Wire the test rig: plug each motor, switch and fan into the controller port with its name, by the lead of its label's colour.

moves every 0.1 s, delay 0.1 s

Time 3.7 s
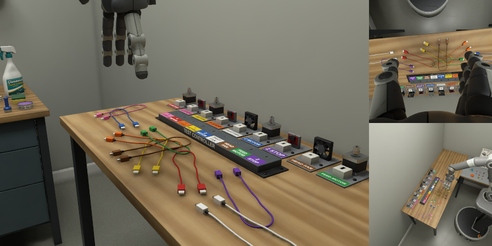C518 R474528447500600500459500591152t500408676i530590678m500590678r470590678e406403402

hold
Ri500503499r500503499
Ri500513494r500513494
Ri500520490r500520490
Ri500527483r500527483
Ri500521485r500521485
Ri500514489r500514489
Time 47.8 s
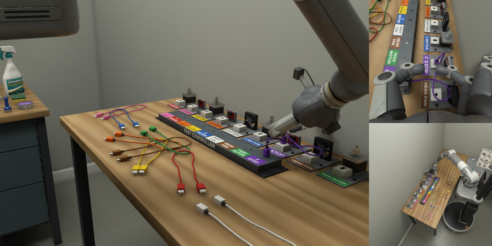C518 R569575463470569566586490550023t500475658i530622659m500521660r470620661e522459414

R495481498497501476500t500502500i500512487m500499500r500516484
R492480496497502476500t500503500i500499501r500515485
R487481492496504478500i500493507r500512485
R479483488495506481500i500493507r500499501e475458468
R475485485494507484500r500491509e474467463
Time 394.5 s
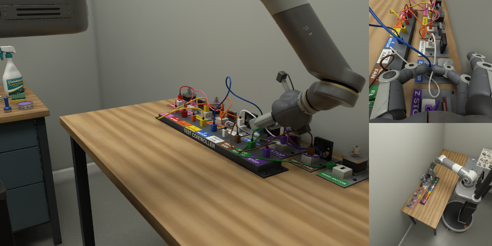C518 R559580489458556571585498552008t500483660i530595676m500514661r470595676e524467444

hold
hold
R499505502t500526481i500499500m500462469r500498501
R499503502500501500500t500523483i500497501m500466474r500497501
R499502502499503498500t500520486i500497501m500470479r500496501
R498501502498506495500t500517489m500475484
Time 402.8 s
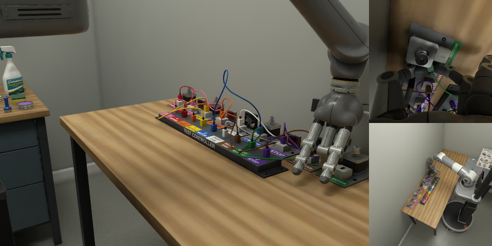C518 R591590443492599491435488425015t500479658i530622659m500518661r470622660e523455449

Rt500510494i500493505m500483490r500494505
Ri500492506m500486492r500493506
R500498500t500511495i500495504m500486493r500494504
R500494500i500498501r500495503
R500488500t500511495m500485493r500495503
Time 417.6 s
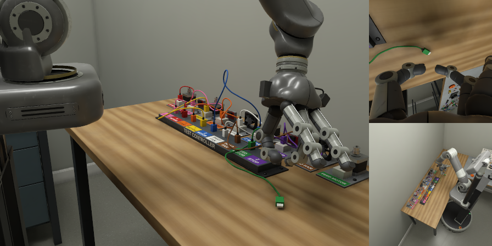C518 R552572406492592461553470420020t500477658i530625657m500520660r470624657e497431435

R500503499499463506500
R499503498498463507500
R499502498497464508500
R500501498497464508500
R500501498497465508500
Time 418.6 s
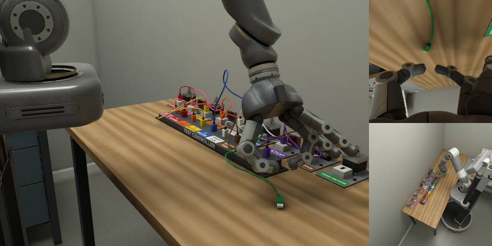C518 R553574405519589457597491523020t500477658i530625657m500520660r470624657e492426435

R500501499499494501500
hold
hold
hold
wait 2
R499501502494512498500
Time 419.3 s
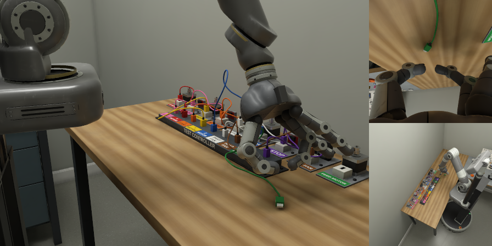C518 R553574404521588458595492531020t500477658i530625657m500520660r470624657e491426436

R500503505489524497500
R502505507488526497500
R501507505490524497500
R500509503491520498500
R500511503492516498500
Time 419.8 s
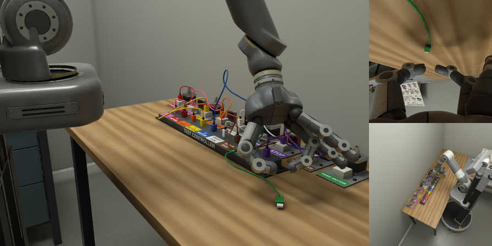C518 R553576406506580440599490496020t500477658i530625657m500520660r470624657e499435446

R500514503495510499500
R500515501498504500500
R500517500500501500500e511513501
R500519500e510513500
R500517500
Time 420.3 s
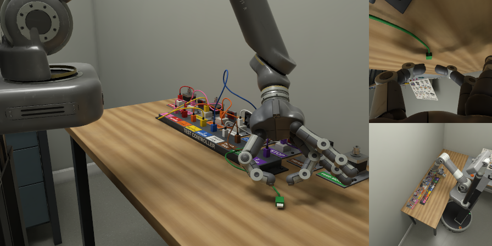C518 R552584407497575433597487480020t500477658i530625657m500520660r470624657e507446452

R500513500
R500509500
R500506499t500504500m500496500
Rt500505500m500495500
R500500500t500505500m500495500
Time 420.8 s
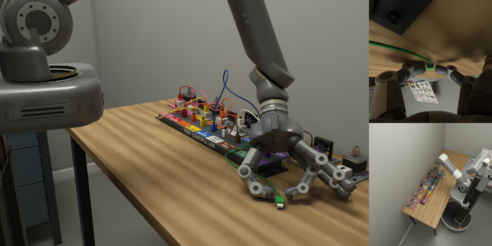C518 R552590407497575434597487481018t500478658i530625657m500519660r470624657e510450453

Rt500504500m500495500
Rt500503500m500495500
Rt500503500m500495500
Rt500503498i500497502m500493496r500498502
Rt500507495i500493506m500487491r500495504
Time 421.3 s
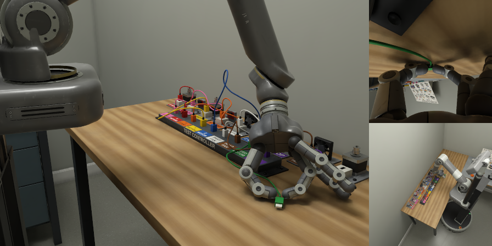C518 R552590407497575434597487481008t500482659i530625657m500514661r470624657e510450453

Rt500510492i500493506m500481487r500493506
R500496500t500511493i500492506r500492506
R500492500t500513493i500492506m500480488r500492506
R500486500i500492506r500492506
R500481499i500492505r500492505
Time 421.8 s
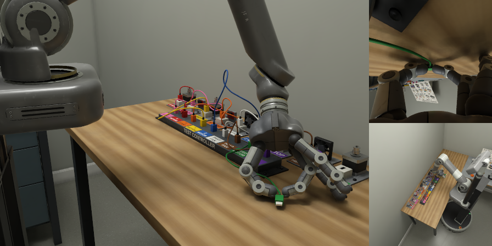C518 R552589407497575434597487481008t500482658i530615665m500514660r470615664e509449452

R500479500i500492505r500492505
R499480500i500492505r500492505
R500488500i500492505r500492505
R500496500i500491504r500492504
Ri500494503r500492504
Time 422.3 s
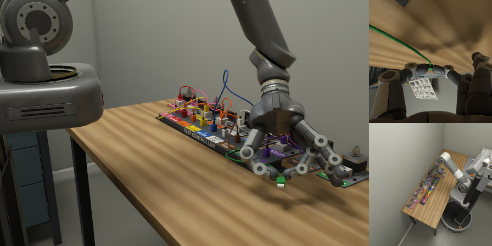C518 R552579407497575434597487481008t500482659i530603673m500514660r470603672e504442450

Ri500495502r500494503
R501499500
R506492504506499501500
R514483508513497503500
R525472514520496505500
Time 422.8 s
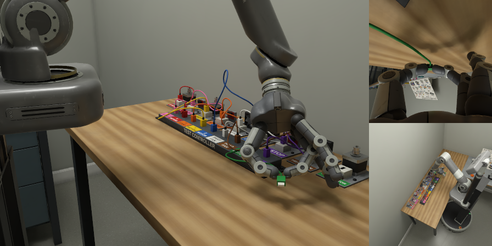C518 R553578408497577436598489481008t500482659i530595676m500514660r470595676e504441448

R535466520525495506500
R540468522529493505500
R539474521532492504500
R537482520534491503500
R536491518534490502500
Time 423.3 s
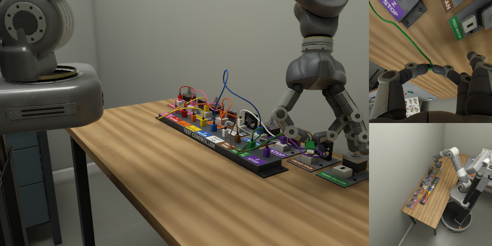C518 R570563419493597477599506491008t500482659i530595676m500514660r470595676e501433425

R533499516535489501500e517526441
R530506514536487500500e521539437
R526512510536486500500e524550443
R522517508534486500500e527557460
R518519507531487501500e529561479
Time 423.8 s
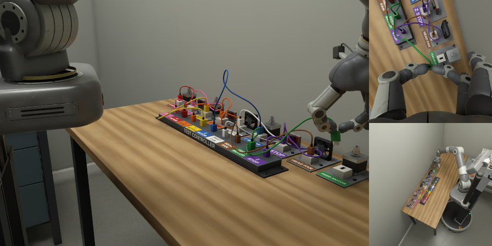C518 R587563429486592536598507520008t500482659i530595676m500514660r470595676e512450396

R514519506526488502500e528562492
R511518505523489502500e526563500
R507516503518490502500e520559501
R504513503514492502500e514552502
R502508501509496502500
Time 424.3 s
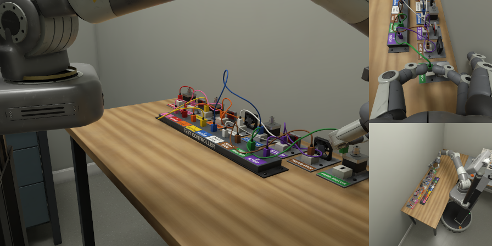C518 R594572433470567568590497542008t500482659i530595676m500514660r470595676e526482392

R501504501505498502500
hold
hold
hold
hold
hold
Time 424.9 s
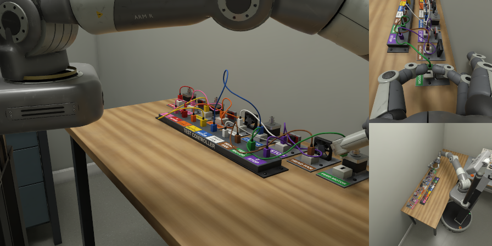C518 R594574433466560572589495546008t500482659i530595676m500514660r470595676e528493393

R501505498501499501500
R502510496502498502500
R501512497
R500509499501499501500
R499505499
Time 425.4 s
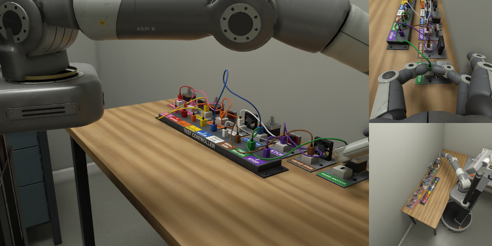C518 R595577432463558573588496548008t500482659i530595676m500514660r470595676e529501394

R500504500
R501503500
Rt500513492m500481489
R499501501
R499501500
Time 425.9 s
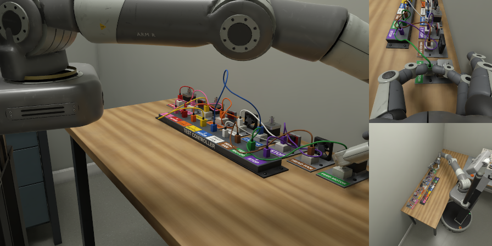C518 R595579432463557573588496548008t500482659i530595676m500514660r470595676e529505395

hold
R500502501
R500502501
R499502501
R499503501
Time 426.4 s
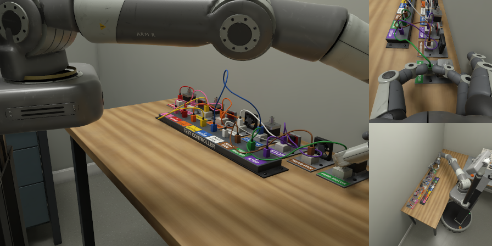C518 R595579432463557573588496548008t500482659i530595676m500514660r470595676e529505395

R500503501
hold
hold
R500503501500498501500t500515490i500501500m500477486r500501499
R501503501501497503500t500523483i500503499m500466474r500503499
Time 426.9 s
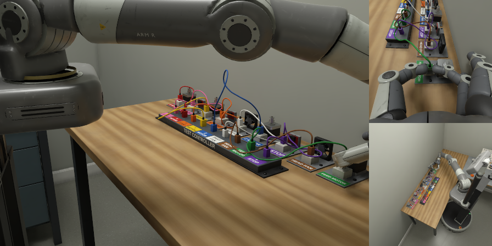C518 R595580432462557573587496548008t500482659i530595676m500514660r470595676e529505395

R501503500501497503500t500526480i500501499m500462469r500502499
R500503501501498502500t500527479i500499500m500461467r500500501e499547518
R499504503r500498501e499533512
R498506504i500499501e500509503
R498508504r500499500
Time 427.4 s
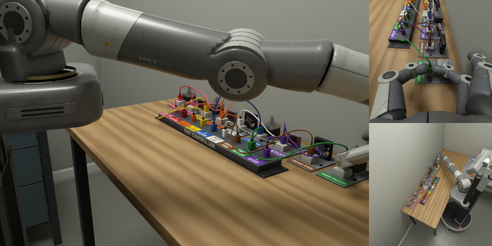C518 R595580432458555572586498551008t500482659i530596675m500514661r470596676e529523402

R499509503
hold
R498508504
Re500508503
Re500508503
Re500509503
Re500509504
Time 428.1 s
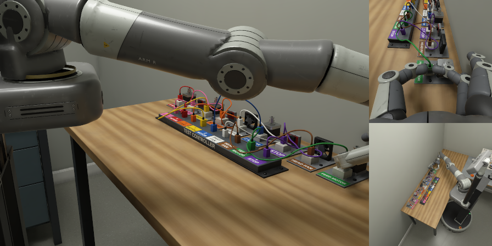C518 R595580432458555573586498551008t500483659i530595676m500514660r470595676e529523402

hold
R499506503t500524483i500498501m500464472r500498501
R499504503t500521486i500497501m500468477r500497501
R499504500500500500500t500518488i500497501m500472481r500496501e502482492
R499503500499501499500t500515491m500477486r500498501e501461481
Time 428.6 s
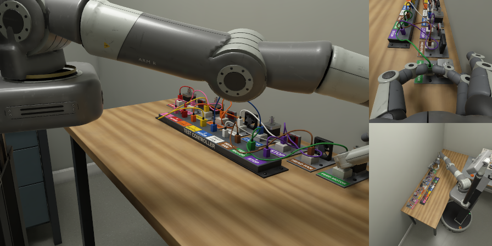C518 R595580432458555572586498551008t500482659i530594677m500514661r470594677e529523402

R499502502499503497500t500513492m500480488e500454478
R499502503499503496500t500512493i500501499m500481489r500502499
R499501503499503497500t500511493i500502499m500482489
R499501503498505495500t500511494m500483490r500502499
R498501503498507493500
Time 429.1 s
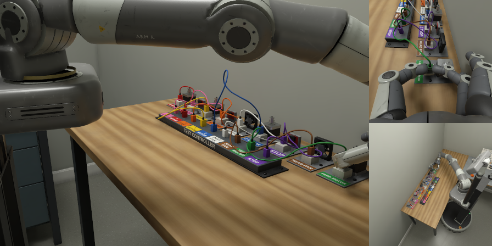C518 R595580432464558573588495548008t500482658i530593677m500514661r470593677e529504393

R497501503498507492500t500510494e486461477
R498501503497507492500t500510495m500484491
R499501502498505494500
Ri500501500
Rm500484490
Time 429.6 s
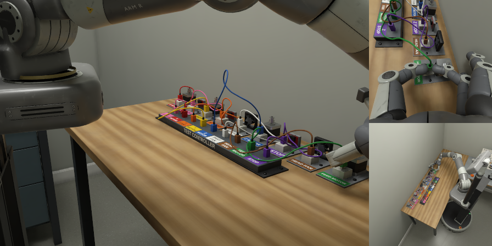C518 R594580433480565574592486538008t500482658i530594677m500514661r470594676e523485384

hold
R500502502t500511495i500501499m500482489r500501499
R499508503t500518489i500504498m500471478r500505498
R498515504t500526482m500461465
R497517504t500527481i500501499m500460465r500501500
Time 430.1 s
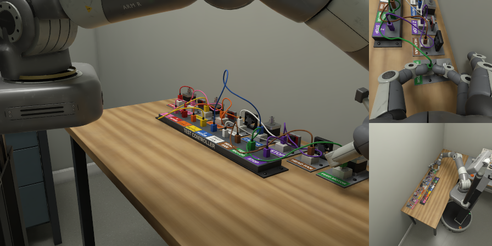C518 R594580433481564574592485537008t500483658i530597675m500514661r470597675e523485383

R498515504i500498501r500498501
R498510503r500497501
R499505502i500498501
R499504502
R499504502
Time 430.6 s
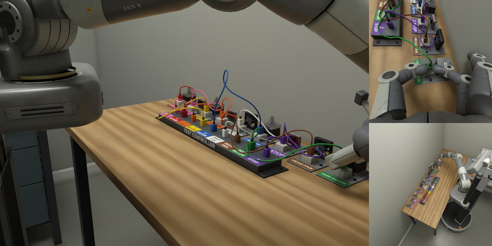C518 R594581433481565574592485537008t500483658i530595676m500514661r470595676e523485383

R499504502
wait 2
R499502502t500517489m500472481r500499500
R499500501t500503499m500494498r500499500
R499499501t500499500m500501500r500501500
R499498500t500497500m500503500r500501500
R499495496t500496500m500504500
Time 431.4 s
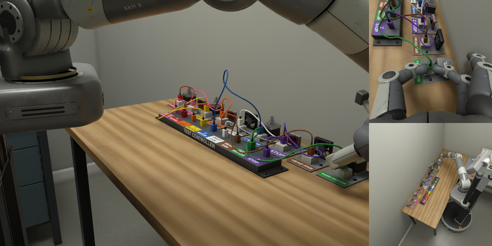C518 R594581433481565574592485537008t500483658i530595676m500514662r470595676e523485383

R499493490t500494500i500505497m500507500r500505498
R496491483t500496500i500516491m500505499r500516491
R490487479499500500500t500498500i500517491m500502499r500517490
R484476478495501501500t500491500i500520487m500508499r500516490
R479465479490502501500t500485501i500515489m500515501r500514490
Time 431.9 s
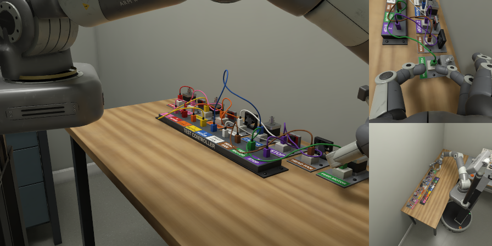C518 R592577426481565573592485537020t500477658i530608669m500521661r470608669e520481380

R475460482485502501500i500511492r500511492e473438503
R472460486483501501500i500506495r500507494
R473464489484500500500m500503500
R475470491485499500500i500501499r500502498
R479477493489498501500
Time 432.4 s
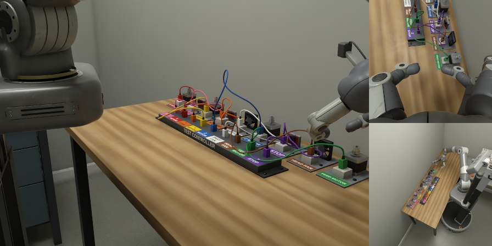C518 R579557416483581556593494536048t500463659i530624658m500535662r470622659e506450383

R485483494494499501500
R491489495
R495494497499499500500
hold
hold
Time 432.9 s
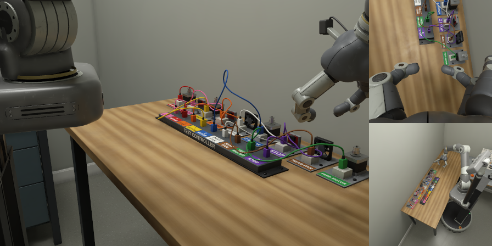C518 R571549413483587546593498538050t500462659i530624657m500535662r470622659e498439387

hold
hold
hold
hold
hold
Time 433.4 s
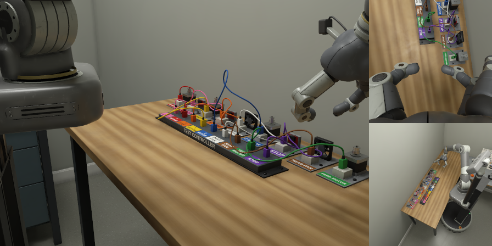C518 R571549413483587546592498538050t500462659i530624657m500535662r470622659e498439388

hold
hold
hold
hold
